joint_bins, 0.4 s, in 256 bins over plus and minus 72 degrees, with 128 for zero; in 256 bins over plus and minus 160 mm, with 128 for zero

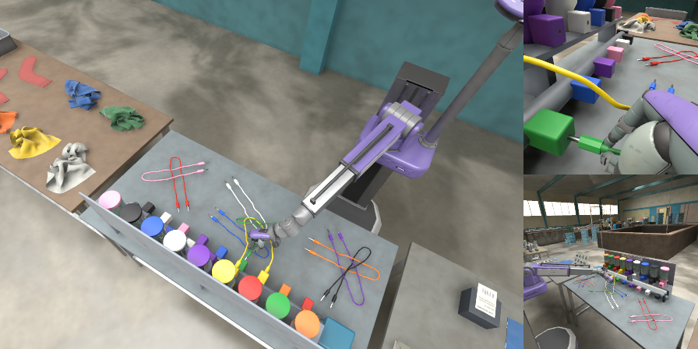R joints 17 74 220 -43 -42 108, 814 -304 54, 53 0 -85, 1 -100 1, 0, tips 11 40 120, 17 54 120, 7 33 70, -8 28 65, -17 31 56. Torso joints 704. Base. Camera 1205 -93 1309, -50 -25 -83, -52 85 6

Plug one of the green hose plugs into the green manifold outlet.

128 128 126 128 128 129 1 128 130 126 129 126 126 128 128 128 128 128 128 128 128 128 128 128 128 128
